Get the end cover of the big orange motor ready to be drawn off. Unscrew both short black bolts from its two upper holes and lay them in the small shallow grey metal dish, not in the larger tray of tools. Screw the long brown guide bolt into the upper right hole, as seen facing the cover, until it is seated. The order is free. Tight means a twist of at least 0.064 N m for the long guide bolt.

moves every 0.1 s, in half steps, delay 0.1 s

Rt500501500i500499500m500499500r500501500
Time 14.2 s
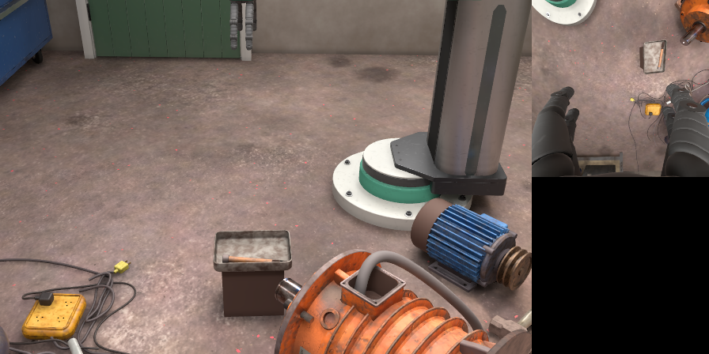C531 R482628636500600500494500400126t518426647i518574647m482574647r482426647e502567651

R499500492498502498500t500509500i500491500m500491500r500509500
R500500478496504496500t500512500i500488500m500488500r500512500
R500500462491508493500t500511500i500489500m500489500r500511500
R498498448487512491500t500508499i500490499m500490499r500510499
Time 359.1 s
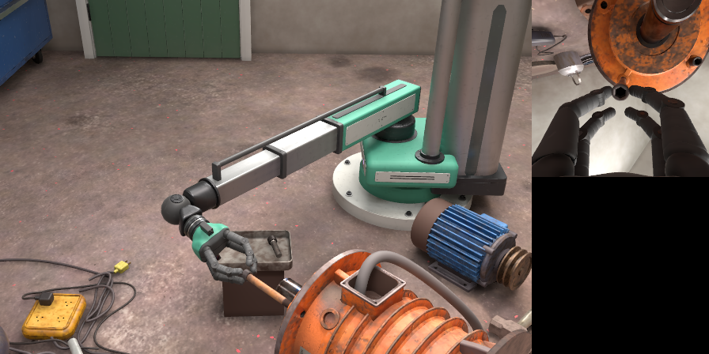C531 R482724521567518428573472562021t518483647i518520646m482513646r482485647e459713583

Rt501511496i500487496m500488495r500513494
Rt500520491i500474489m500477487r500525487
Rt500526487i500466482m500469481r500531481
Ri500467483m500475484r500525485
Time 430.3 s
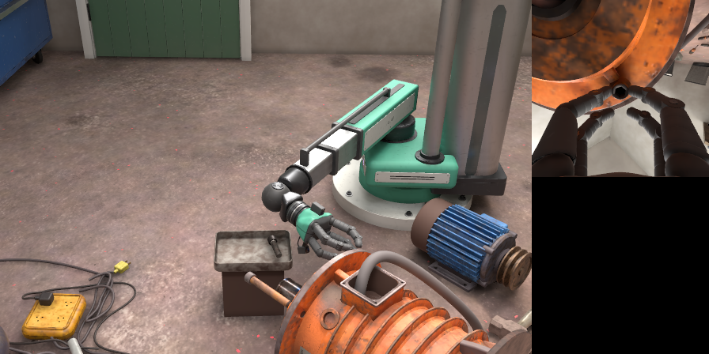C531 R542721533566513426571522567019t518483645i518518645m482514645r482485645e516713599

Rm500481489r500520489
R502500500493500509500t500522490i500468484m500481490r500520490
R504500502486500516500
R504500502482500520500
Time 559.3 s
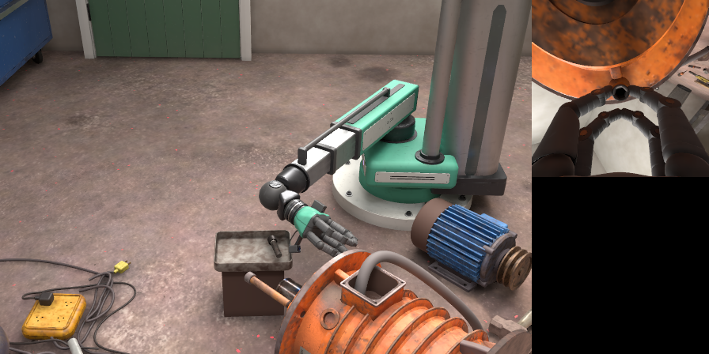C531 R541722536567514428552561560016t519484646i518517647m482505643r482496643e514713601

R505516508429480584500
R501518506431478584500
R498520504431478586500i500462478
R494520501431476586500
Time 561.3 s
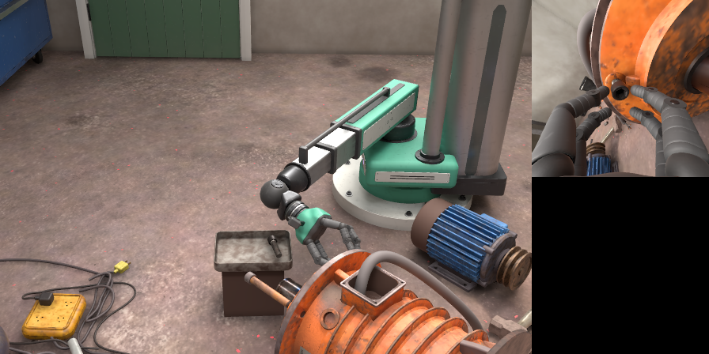C531 R541727538567524429451586482029t518478647i518523647m482522647r482478647e515713602

R502482498569522418500
R500484496569520416500
R497486494569520416500
R495488492569518418500
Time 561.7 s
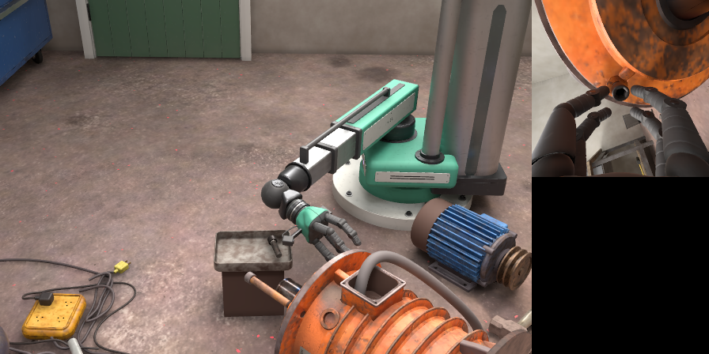C531 R542724538567518428513593535029t519478647i518523647m482522647r482478646e515713602

R491488491571516418500
R491490491568514424500t500504500i500495500m500496500r500504500
R493494495543508453500t500505500i500494500m500495500r500505500
R498498498t500505500
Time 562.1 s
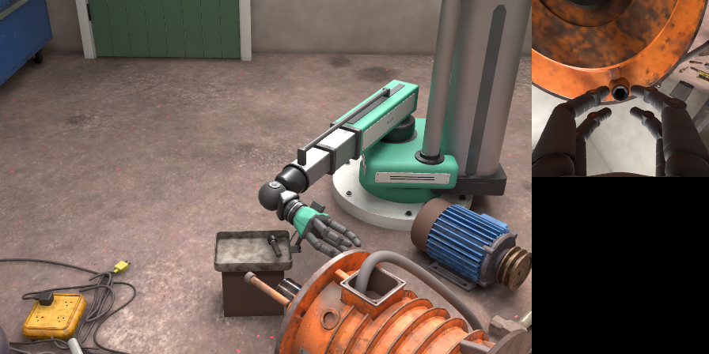C531 R541721536568513428563540567028t519478647i518522647m482522647r482478646e513713601

Rt500505500i500494499m500495500r500505500
Rt500500499i500499499m500495500r500505500
Rt500500499m500495500r500505500
Rm500495500r500505500
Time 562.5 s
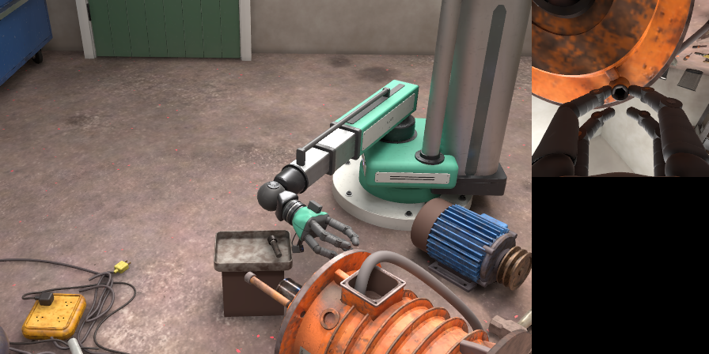C531 R540721536568513428566531568021t519482647i518519647m482516647r482484647e513713600

Rt500505499i500492498m500495498r500505498
Rt500514495i500479492m500483492r500517492
Rt500523490i500467484m500472484r500527484
R500500500497500506500t500525488i500465481m500473483r500527483
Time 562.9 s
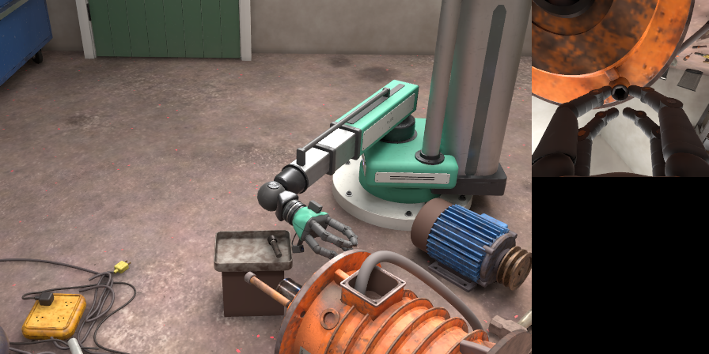C531 R540721536568513428566531568019t519482646i518518647m482508645r482492644e513713600

R504502504470494534500t500525488i500465481
R507506509443488565500
R507512511430484580500i500464480m500476485
R507514509429482584500
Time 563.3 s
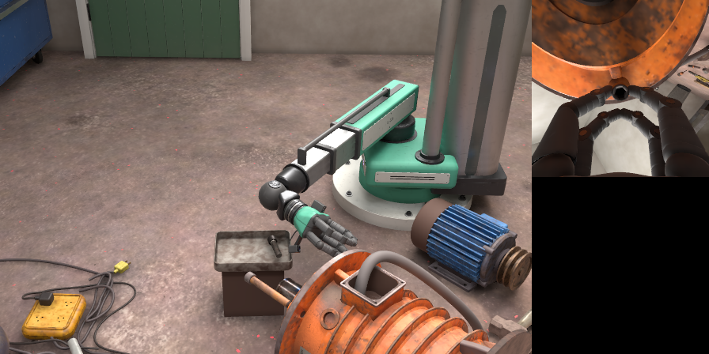C531 R541722537568514428552561560017t519484646i518517646m482505643r482495643e514713601

R505516508431480584500
R501516506431480584500
R498518504433478584500
R494518501433476584500
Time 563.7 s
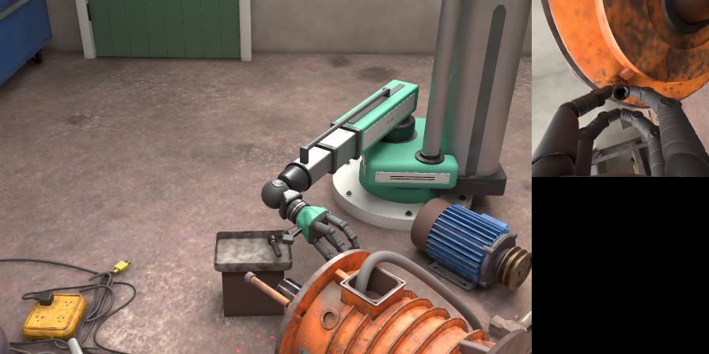C531 R542725538567519428492598519017t519485645i518518647m482505643r482495643e515713603

R492518499431474584500t499522489i501463478
R490516497436476580500t499517493i500470486m500481490r500519490
R492510497461486549500t500506498i500489496m500493497r500507497
R496506498488496517500t500499500i500501500m500501500r500499500
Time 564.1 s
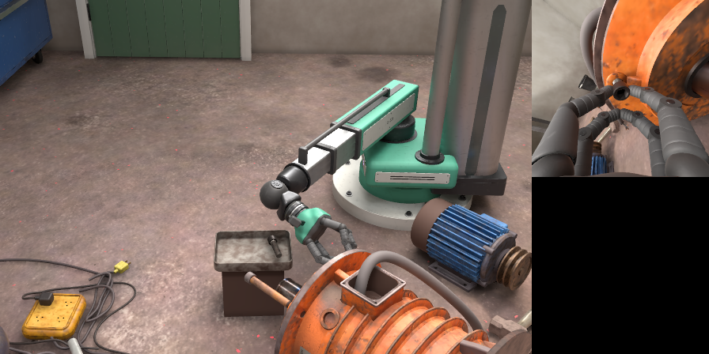C531 R541728538567524430439571466017t519485645i518518647m482505643r482495643e514713602

R500502500498500504500t500498500i500502500m500502500r500498500
R500502500t500498500i500504500m500503500r500497500
Rt500497500i500504500m500503500r500496500
Rt499495500i500503499m500511501r500490501
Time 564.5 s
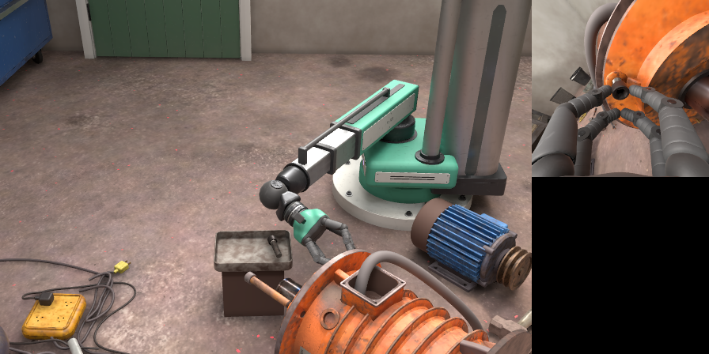C531 R540729538566525429434564461023t520481646i518520647m482508644r482492643e514713602

Rt499495500m500512502r500489502
Ri500500499m500511502r500490502
Rt499501501m500506502r500493502
R502498500505502493500m500503501
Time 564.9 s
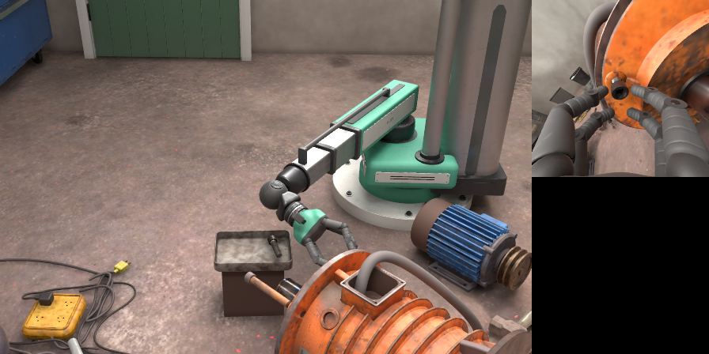C531 R540729538566525429434564461031t519476646i518523647m482518645r482482645e514713602

R504494502530512466500m500502501
R508490503555520435500t500501500
R508486503566524420500
R506486499567524418500
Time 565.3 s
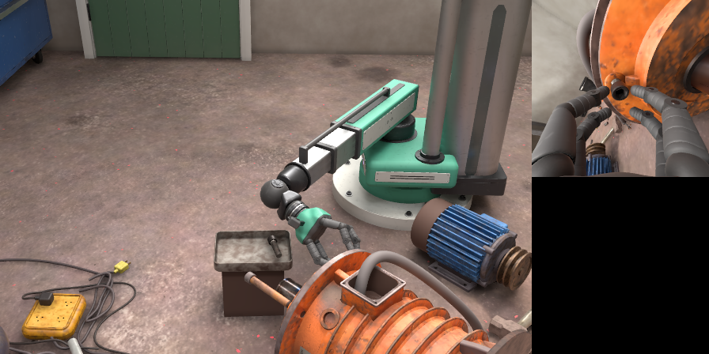C531 R541727538567524429451585483029t518478647i518522646m482521646r482478646e515713602

R502484498569522418500
R500484496569522416500
R497484494569520418500
R495486492569518418500
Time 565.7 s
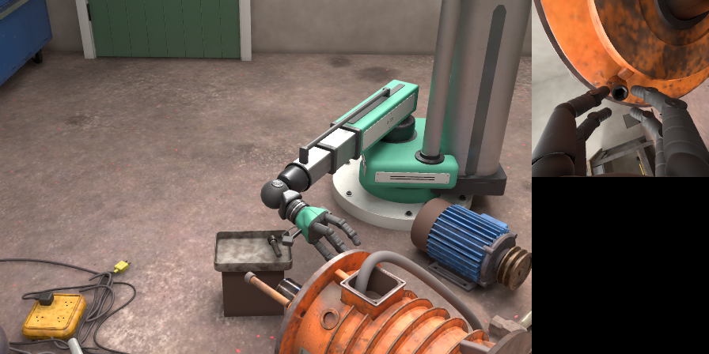C531 R542724538567518428513593535028t518478647i518522646m482522646r482478646e515713602

R491488491571516418500
R491490491568514424500t500505500i500496500m500496500r500503500
R493496493541508453500m500495500r500504500
R498498496514504484500t500505500i500496500
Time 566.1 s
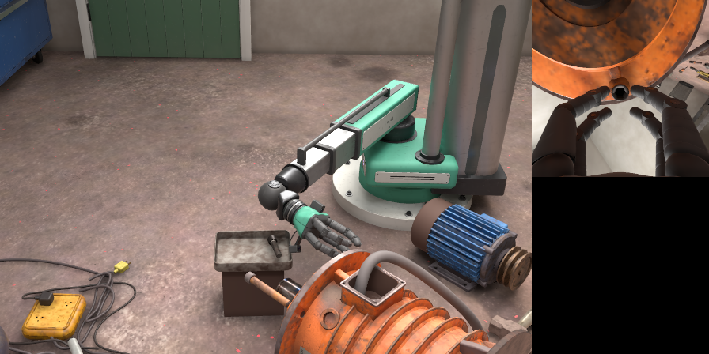C531 R540721536568513428563540567027t518479647i518522646m482521647r482479646e513713601

R500500500t500500499i500495500m500495500r500504500
Ri500501500m500495500r500504500
Ri500501500m500495500r500504501
Rm500495500r500504500
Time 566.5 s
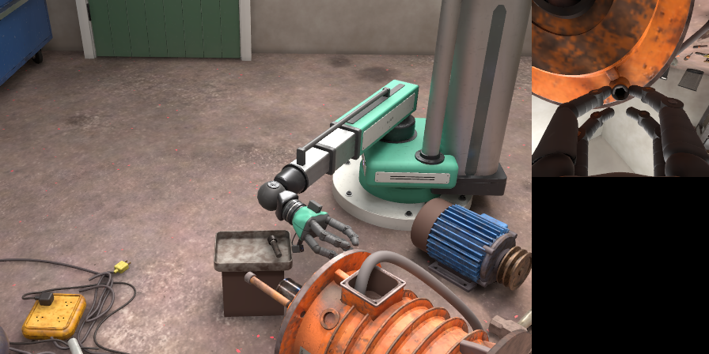C531 R540721536568513428567531568022t518481646i518519647m482515647r482483646e513713601

Rt500499500r500505500
Rt500503499i500493498m500494498r500506498
Rt500513495i500479492m500482491r500518491
Rt500522491i500468485m500472483r500528484
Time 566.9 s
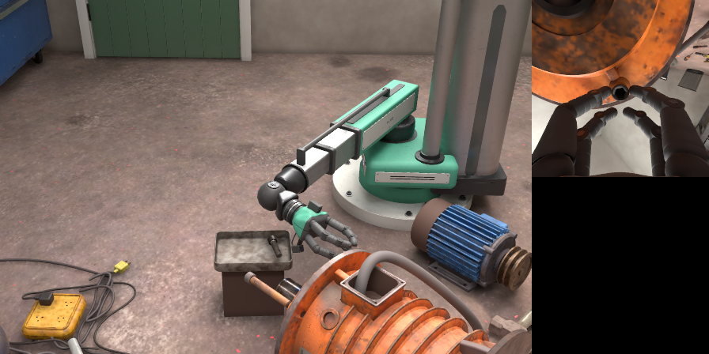C531 R540721536568513428567531568023t518481646i518520647m482510646r482488646e513713601

Rt500523489i500466482m500473482r500528483
R500500500495498507500t500523489i500466482m500474484
R505504506470494536500
R507508509443488565500
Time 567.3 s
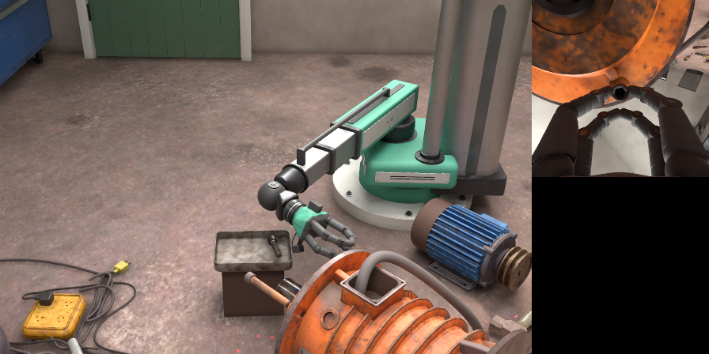C531 R540721536568513428566533568017t519484645i518517646m482504643r482495643e513713601

R507510509430484580500
R507514509429482584500
R505516508431480584500
R501518506431480584500
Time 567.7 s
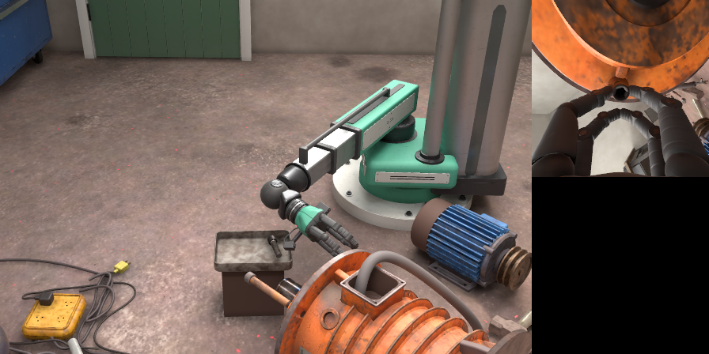C531 R542723538567516428525587543017t519484645i518517646m482504643r482494643e515713602

R498518504431478584500
R496518500433476584500t500521491i500465480
R492518499433474584500
R490516497436476578500t500515494i500472486m500480489r500520489
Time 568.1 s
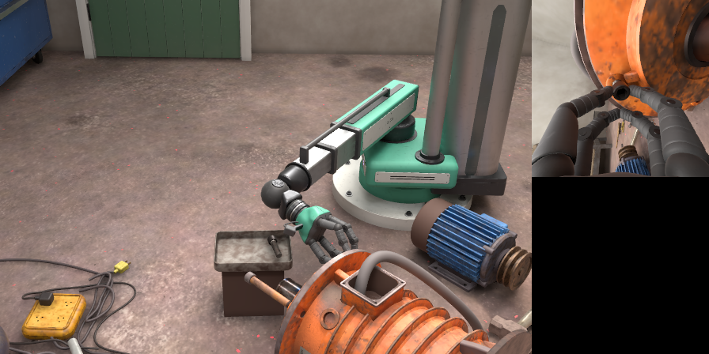C531 R542726539567522429461592492017t519485644i518518647m482504643r482494643e515713603

R494510497461486549500t500505498i500490497m500493497r500507497
R498504498486496518500t499500500i500501500m500501500r500499500
Rt499498500i500502500m500502500r500498500
Rt499497500i500503500m500503500r500497500
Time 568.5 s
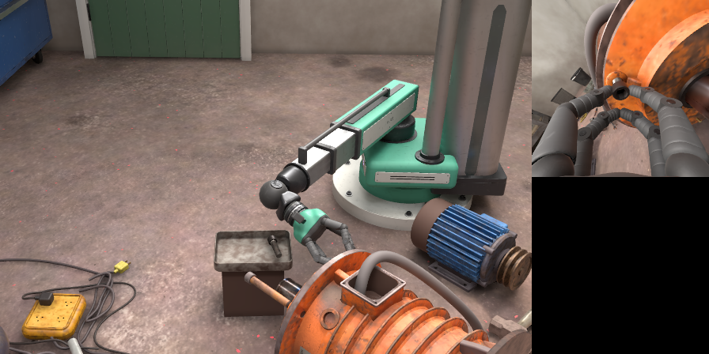C531 R540728538566525429434564461019t519483645i518519647m482505644r482493644e514713602

R500502500t500497500i500503500m500503500r500497500
Ri500503500
Rt500499500
hold
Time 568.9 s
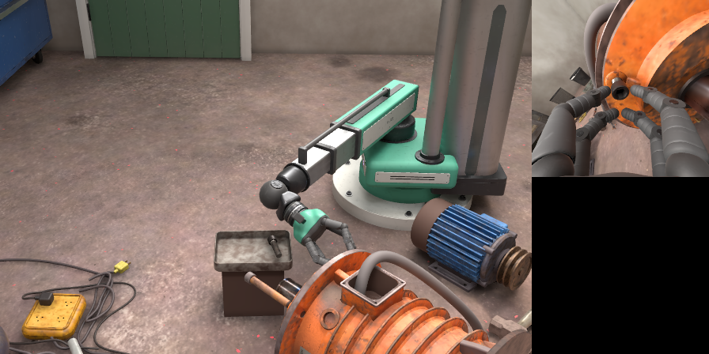C531 R540729538566525429434564461028t519479645i518523647m482509644r482490644e514713602

Rm500509501r500492501
Rt500500501i500499500m500511502r500491502
Ri500499499m500511502r500491502
Rt500499501r500494501
Rm500504501r500496501
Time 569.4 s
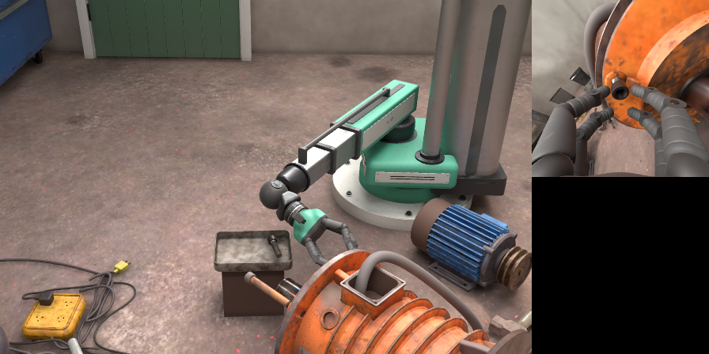C531 R540729538566525429434564461027t519479646i518522647m482519646r482481646e514713602

hold
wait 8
R504496502530510466500
R508490503559522431500
R508486501568526420500
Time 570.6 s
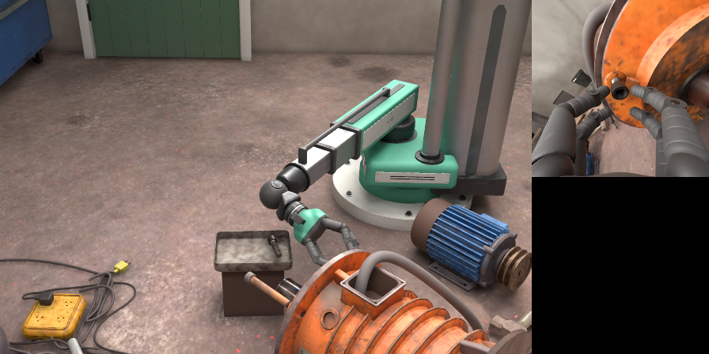C531 R541728538566525429440574470028t519478646i518522646m482522647r482478646e514713602

R506484499569524418500
R502484498569522416500
R500484496569522418500
R497484494569520418500
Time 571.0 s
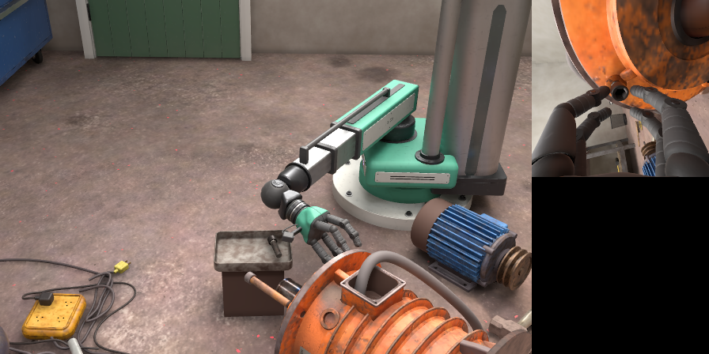C531 R542725538567519429497597523028t519478646i518522646m482522647r482478647e515713603

R495486492569518418500
R491488491571516418500
R491490491568514424500t500504500i500497500m500496500r500504500
R493496495541508453500i500496500m500495500r500505500
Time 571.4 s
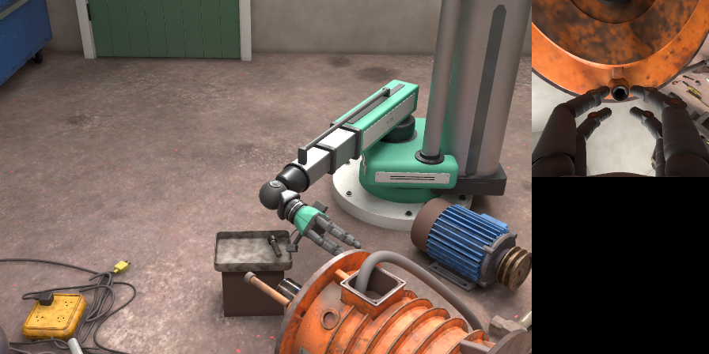C531 R541722537568514428555556562028t519478646i518522646m482522647r482478646e514713601

R498498498514504484500t500504500i500496500
Rt500504500i500496500m500495500r500505500
R502500500500500500500t500499500i500501500m500495500r500505500
Ri500501500m500495500r500505500
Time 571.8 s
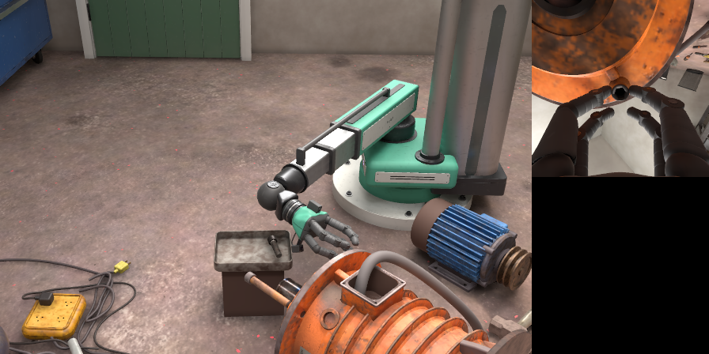C531 R540721536568513428567531568022t519482647i518519647m482517647r482483647e513713601

Rm500495500r500505500
Rt500506498i500492497m500494497r500506497
Rt500515495i500480493m500483492r500516492
Rt500522491i500470487m500475486r500525486
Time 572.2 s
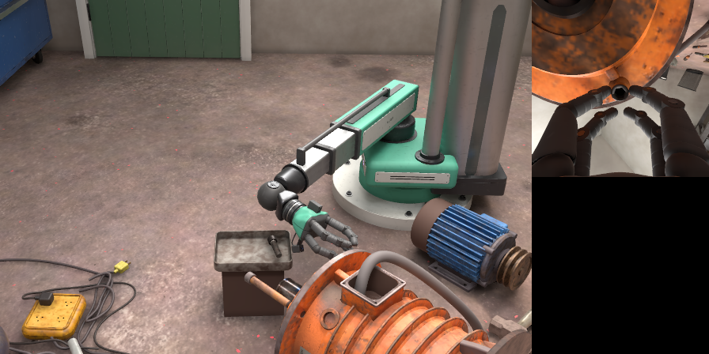C531 R540721536568513428566531568022t519481646i518519646m482511646r482489646e513713601

R500500500495498507500i500472487m500479488r500521488
R503504506470494536500t499522490i500470485m500479488r500521488
R507508509443488565500t499524489i500467483m500477486r500523486
R509510509432484580500t499524488i500466482m500476485r500524485
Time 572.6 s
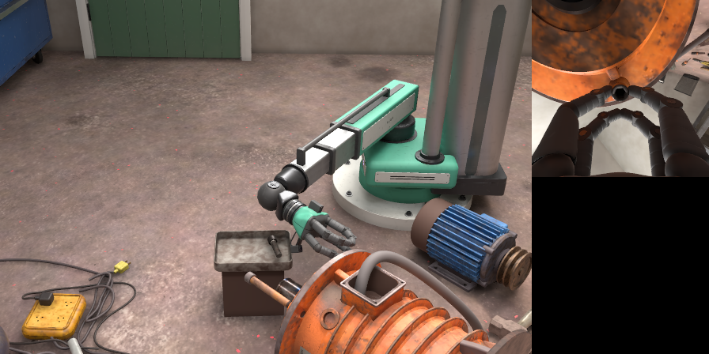C531 R540721536568514428561545565018t519483646i518517646m482505643r482495643e513713601

R507512509429482582500
R505514509431480584500i500466481
R505514511431478584500
R503516510431476584500
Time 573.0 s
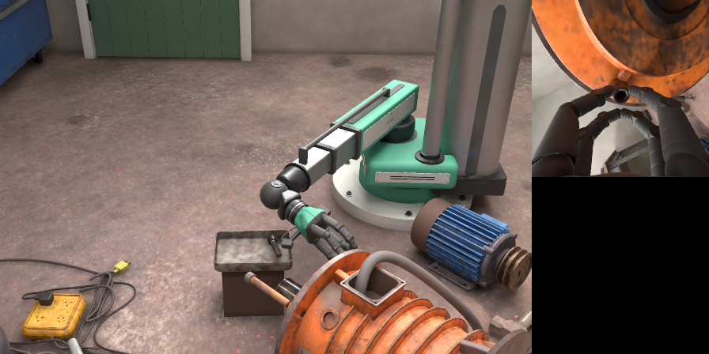C531 R541724538567518428509594532015t519485646i518516646m482505643r482495643e515713602

R501518508433474584500
R498518504433474584500
R496518502438474577500t499517493i500475488m500481490r500519490
R498514502461482551500t499506498i500491497m500493497r500507497
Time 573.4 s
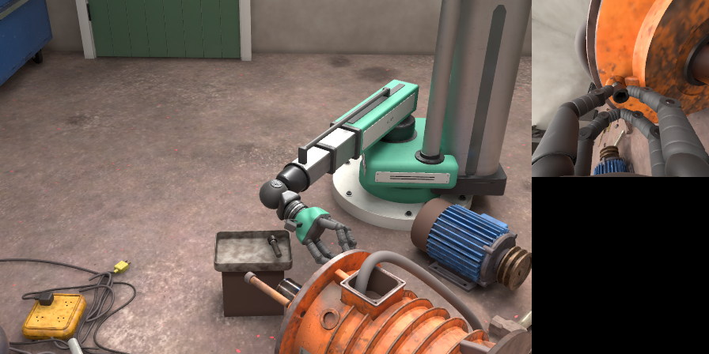C531 R540727538566523429448583478015t520485645i518515646m482505643r482495643e514713602

Rt500499500i500501500m500501500r500499500
Rt499499500i500502500m500502500r500498500
R504506504502500502500t499499499i500503500m500503500r500497500
Rt500498499i500503500m500504500r500496500
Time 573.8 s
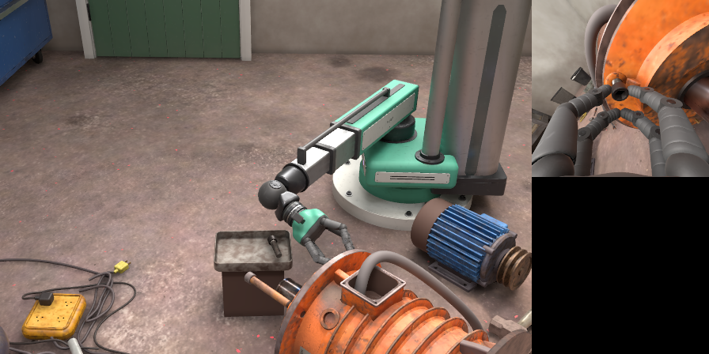C531 R540728538567525430434564461021t520481646i518518646m482507644r482493644e514713602

Rt499496500i500504500m500511502r500490502
Rt499495500i500504500m500512502r500489502
Rt499498501i500502500m500510502r500490502
Rt499500500m500506501
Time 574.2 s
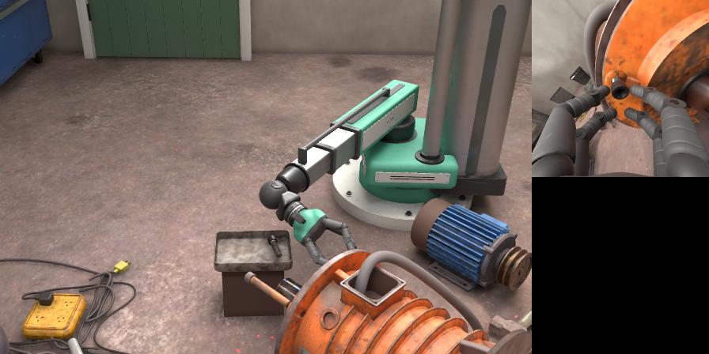C531 R540729538566526430434564461028t519478646i518522646m482515645r482485645e514713602

R500498500505502493500r500496501
R504494502530512464500t500501500m500502501
R506490503555522435500
R508486501566524422500
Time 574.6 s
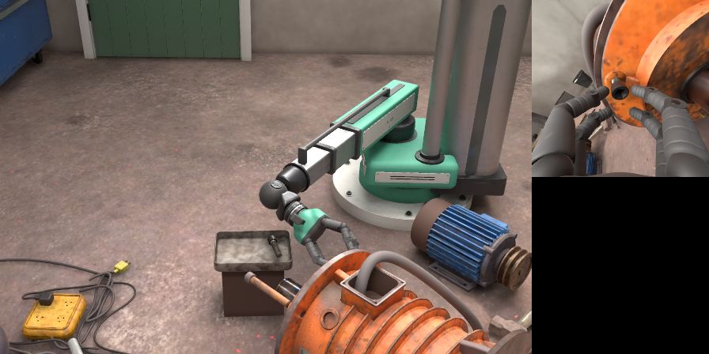C531 R541728539567525430441575470029t518477646i518523646m482521646r482479646e514713602

R506484499567524418500
R502484498569524418500
R500484496569522416500
R497484494569520416500
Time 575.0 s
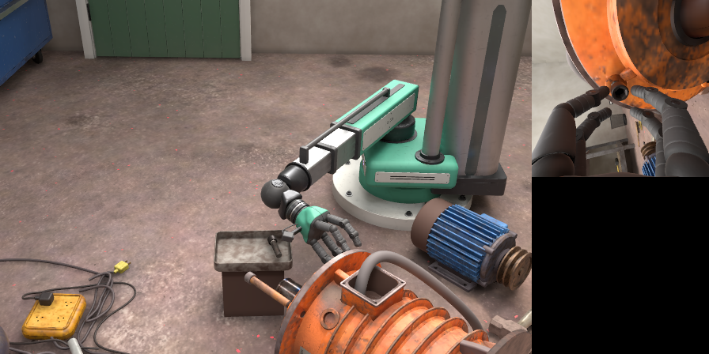C531 R542725539567519428496597523029t519478646i518523646m482522647r482478646e515713603

R495486492571518418500
R491490491571516418500
R491490491566514424500t500503500i500496500m500496500r500503500
R493494495541508453500t500504500i500495500m500495500r500504500
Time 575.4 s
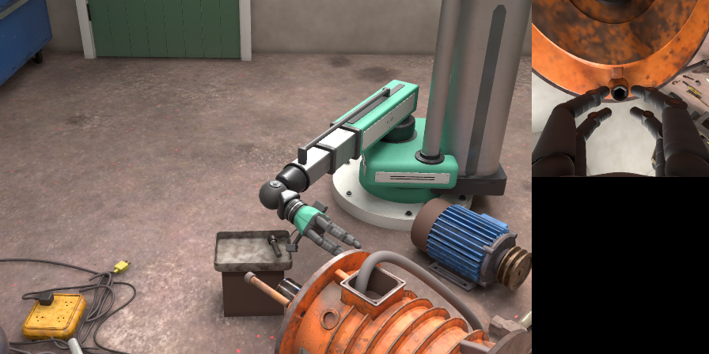C531 R541722537568514428555556562029t519478646i518523646m482522647r482478646e514713602

R498498498514502484500m500495500
Rt500504500i500495500m500495500r500504500
Rt500499500i500495500m500495500r500504500
Rt500499500i500500499m500495500r500504500
